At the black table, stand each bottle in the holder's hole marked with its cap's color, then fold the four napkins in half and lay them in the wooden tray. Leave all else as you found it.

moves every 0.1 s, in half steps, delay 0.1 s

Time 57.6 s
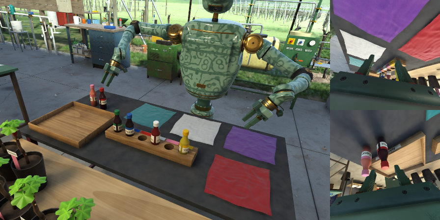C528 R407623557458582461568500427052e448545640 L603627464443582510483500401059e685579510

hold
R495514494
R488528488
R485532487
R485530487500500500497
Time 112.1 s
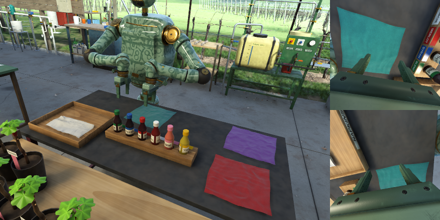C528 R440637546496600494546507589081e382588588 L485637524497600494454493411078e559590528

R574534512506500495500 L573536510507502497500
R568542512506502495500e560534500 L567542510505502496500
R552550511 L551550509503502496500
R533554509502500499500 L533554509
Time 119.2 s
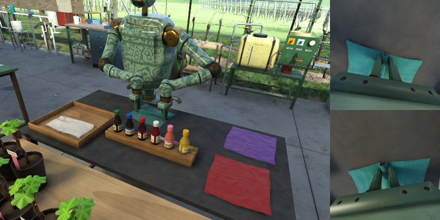C528 R460665550500600500547500589015e402603592 L506665526500600500453500412015e573584538

L500504500
hold
R501502502500500500494 L500504500500500500494
hold
L503504501500500500495
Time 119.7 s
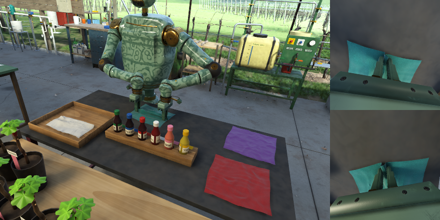C528 R460665550500600500547500589012e402603592 L506665526500600500453500412012e573584538

hold
R501502502502500499495
hold
R500502500500500500500 L503504501502500499496
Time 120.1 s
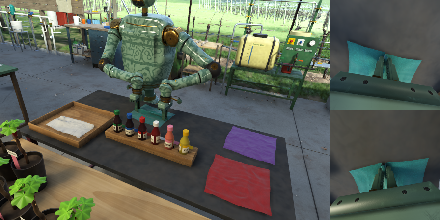C528 R460665550500600500546500589011e402603592 L506665526500600499453499412011e573584538

hold
hold
L500502500500500500500
R501500502
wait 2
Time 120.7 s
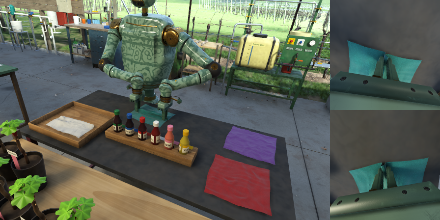C528 R460665551500600500546500589011e402603592 L506665526500600500453500412010e573584538

L502502499
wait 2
R500488500 L502490499
R500474500 L502476499e506490499
R497460499 L500462500500500500497
R497450499 L500452500
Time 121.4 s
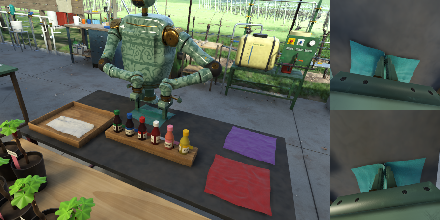C528 R461663551500600500546500589011e401602591 L506662526500600500453500412008e574583538

R498448501 L499448498
R500448500 L500448500500500500497
R499448498 L499448498
R496448497 L496448497
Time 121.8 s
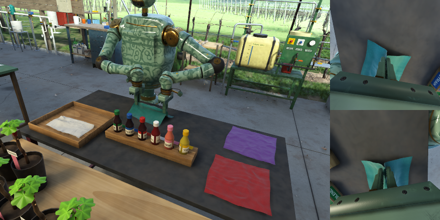C528 R460651550500600500547500589011e398597587 L506651526500600499453499412002e576576535

R494450496e491476485 L494450496
R492450493e491474486 L492450493
R489450492 L489450492
R487450491 L487452491
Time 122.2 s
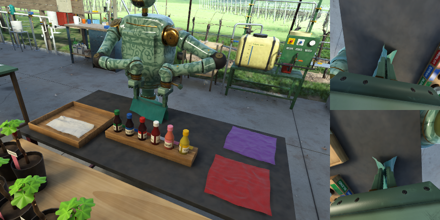C528 R459640549500600500547500589011e396591584 L505640525500600499453499412002e576569532

R486456489 L486458489
R487462491 L486462489
R490470494 L490470494
R493478494 L494480496
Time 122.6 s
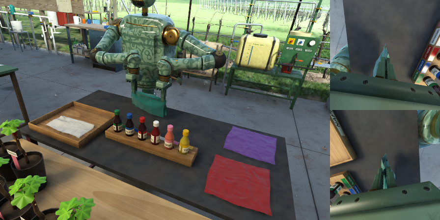C528 R456630547500600500547500589011e393584580 L502630523500600499453499412002e574567529

R496488497 L496490497
L497496499
hold
hold
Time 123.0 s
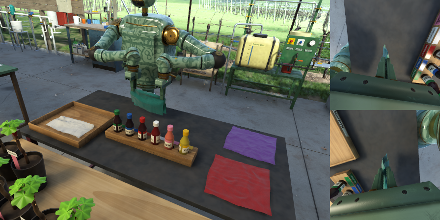C528 R455627546500600500547500589011e392581579 L501627522500600499453499412002e573568529

hold
hold
hold
hold
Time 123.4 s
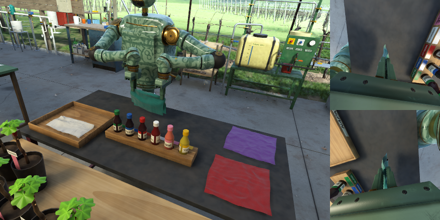C528 R455627546500600500547500589011e392581579 L501627522500600499453499412002e573568529

R498500501
hold
hold
hold
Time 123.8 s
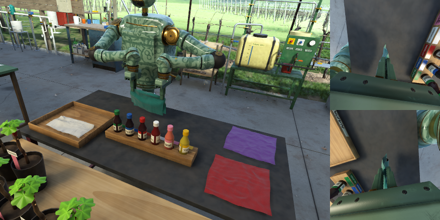C528 R455627546500600500546500589011e392582579 L501627522500600499453499412002e573568529

hold
R480496496 L480498496500498500500
R456492492496500502500e468502513 L456494492498498501500
R434490487495500503500 L434490487495500503500
R419490483495500503500 L418486486493500503500
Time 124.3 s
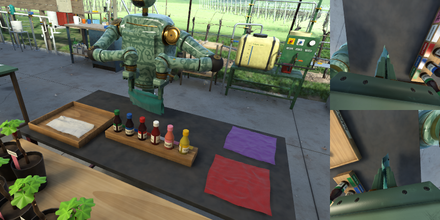C528 R451626545499600499546502589011e388582581 L497627521499600499454499411002e569574527

R412488482495500504500 L413486484493500503500
R412488482494500505500 L412488482493500503500
R412488482493500503500e452500534 L412488482493500503500
R414490483493500503500e457504536 L414488483493500503500
